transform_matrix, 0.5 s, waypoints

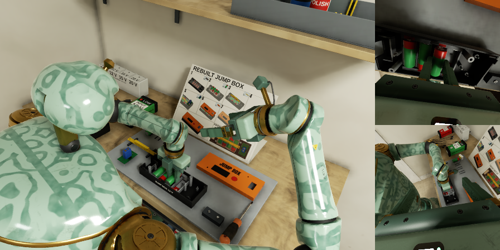R 417 -136 384, -5 84 -53, 100 0 -9, 110. L 415 29 50, 0 0 -100, 11 -99 0, 25. Base. Camera -56 -440 804, 59 52 -61, 69 -72 5
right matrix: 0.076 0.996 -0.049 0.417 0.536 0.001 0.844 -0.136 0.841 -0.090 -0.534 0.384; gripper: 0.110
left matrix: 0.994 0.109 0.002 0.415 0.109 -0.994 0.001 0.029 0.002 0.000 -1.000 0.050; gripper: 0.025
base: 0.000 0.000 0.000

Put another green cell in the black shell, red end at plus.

left matrix: 0.994 0.109 0.002 0.416 0.109 -0.994 0.001 0.029 0.002 0.000 -1.000 0.050; gripper: 0.040
